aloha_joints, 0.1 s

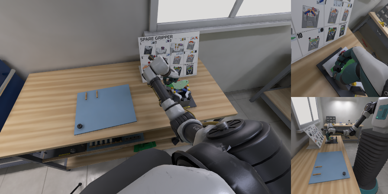R joints 22 18 81 -19 -97 79, 466 -463 887, 1 1 -100, 3 -100 -1, 17, tips 18 31 124, 24 64 125, 6 63 125, -10 43 56, -22 42 51. Torso joints 400. Base. Head -31 53. Camera 61 -42 1494, 51 -31 -80, -52 -85 0
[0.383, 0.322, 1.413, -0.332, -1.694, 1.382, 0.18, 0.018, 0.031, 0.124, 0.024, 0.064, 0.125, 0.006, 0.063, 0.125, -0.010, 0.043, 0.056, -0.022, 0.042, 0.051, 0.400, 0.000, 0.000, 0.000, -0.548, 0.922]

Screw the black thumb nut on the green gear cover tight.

[0.579, 0.274, 1.117, -0.395, -1.897, 1.800, 0.03, 0.017, 0.044, 0.120, 0.023, 0.056, 0.123, 0.006, 0.057, 0.123, -0.010, 0.043, 0.055, -0.021, 0.042, 0.051, 0.400, 0.000, 0.000, 0.000, -0.547, 0.922]
